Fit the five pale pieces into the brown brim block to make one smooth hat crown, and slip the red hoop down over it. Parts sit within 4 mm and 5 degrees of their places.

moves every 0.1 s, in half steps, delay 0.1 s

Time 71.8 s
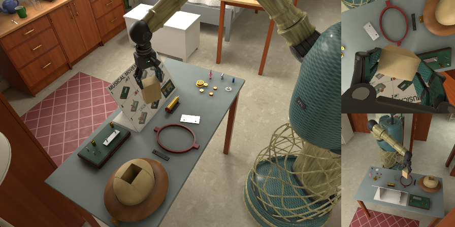C547 R466674461500600500412500453079e559575526

R471498391498480501500
R471498391498482501500
R472500393501482502500
R472506393501480502500
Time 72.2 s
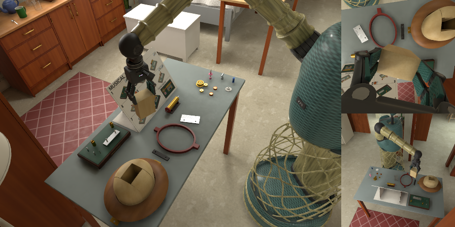C547 R460674438501600500420501441079e550581509

R474508393498480501500
R474514393498480501500
R475518395499480503500
R477524396501480502500
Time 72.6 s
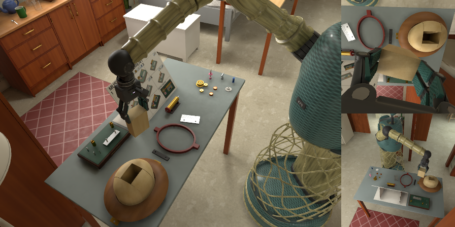C547 R454676415501600500429501429079e543589491

R477532396501480502500e471566415
R478538400498480501500
R479546408498482501500
R483548419499484503500
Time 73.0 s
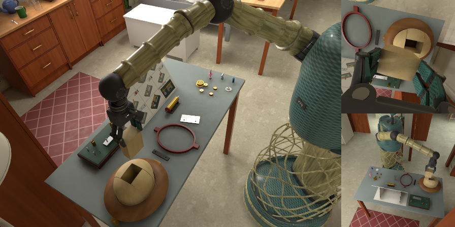C547 R449683393501600500441501419079e537603472

R488540441501488502500
R493526462501492502500
R496512482498496501500
R501502496498498501500
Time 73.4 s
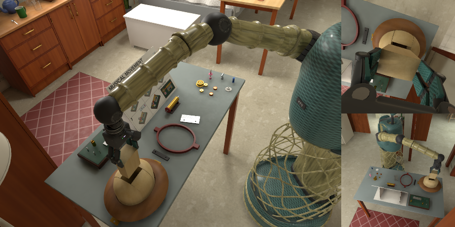C547 R446691379500600500448501414079e535615459

hold
hold
hold
hold
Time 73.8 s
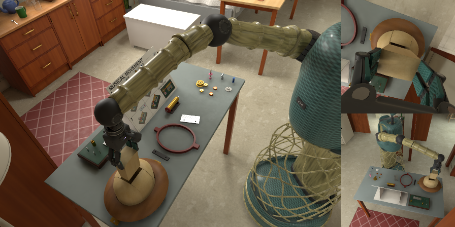C547 R446692379500600500449500414079e535615458

R499498504
R499500504
R499498504
hold
R500498500
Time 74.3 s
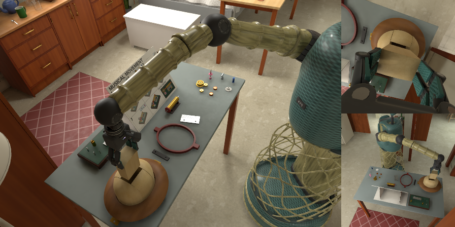C547 R446692379500600500449500414079e535615459

hold
R499506498
R499516498
R499526498
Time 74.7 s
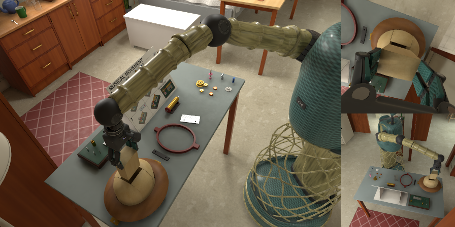C547 R446693379500600500449500414079e535616459

R499526498
R502528499
R502532499
R501544497
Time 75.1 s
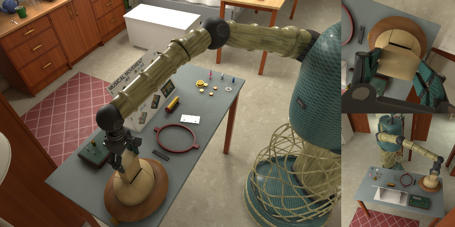C547 R446699379500600500449500414079e534618458

R499554498
R500562500
R500562500
R502554499
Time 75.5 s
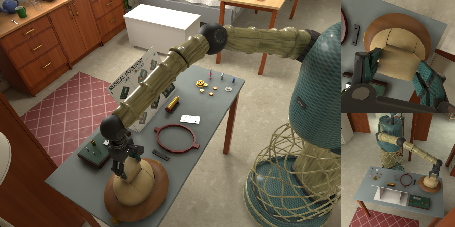C547 R446712379500600500449500414079e532623458

R502544499
R500532500
R500524500
R500516500
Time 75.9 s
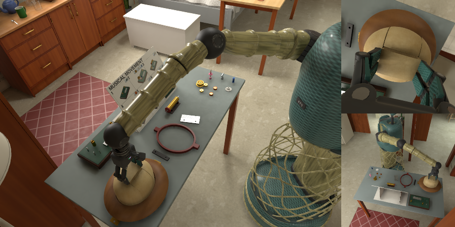C547 R446721379500600500449500414079e531628457

hold
R501500497500500500510
R501498497500500500507
R502500499
